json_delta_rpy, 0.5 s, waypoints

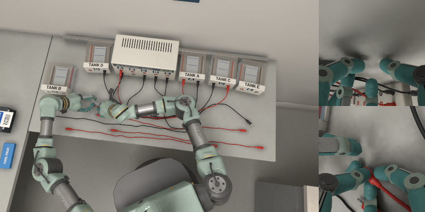R 599 105 16, 54 44 -72, -56 -45 -70, 8, tips 0 -11 145, 12 5 146, -12 4 146. L 642 132 23, 4 -64 -77, 85 43 -31, 24, tips 0 20 147, 16 -10 146, -18 -11 147. Base. Camera 187 -58 1242, 23 -10 -97, -39 -92 0

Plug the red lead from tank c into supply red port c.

{"right": {"position": {"x": -8.3, "y": -15.5, "z": 31.6}, "rotation": {"roll": 0.1, "pitch": -1.6, "yaw": -6.3}, "grip": 0.00, "thumb": {"thumb_x": 0.0, "thumb_y": 8.3, "thumb_z": -3.8}, "index": {"index_x": -14.5, "index_y": -6.6, "index_z": -8.0}, "middle": {"middle_x": 14.7, "middle_y": -5.3, "middle_z": -7.9}}, "left": {"position": {"x": 3.4, "y": 5.8, "z": 8.2}, "grip": 0.19, "thumb": {"thumb_x": 0.0, "thumb_y": -0.1, "thumb_z": 0.0}, "index": {"index_x": 3.6, "index_y": -1.4, "index_z": 1.0}, "middle": {"middle_x": -0.5, "middle_y": 0.5, "middle_z": -0.1}}, "base": {"forward": 0.0, "left": -0.1, "turn_left": 0.0}}
